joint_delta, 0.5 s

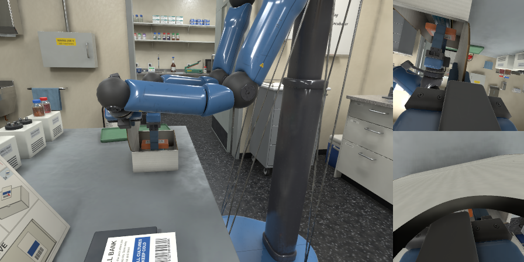R joints -30 13 85 0 -97 30, 459 0 842, 0 0 -100, -1 -100 0, 55. L joints 9 17 79 59 -102 92, 533 95 954, -2 -86 -52, 100 -1 -3, 7. Torso joints 743. Base. Camera 434 840 1152, -15 -94 -30, -99 15 2

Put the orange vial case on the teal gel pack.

R501499468502536499498 L500500499500500500494 B500500500
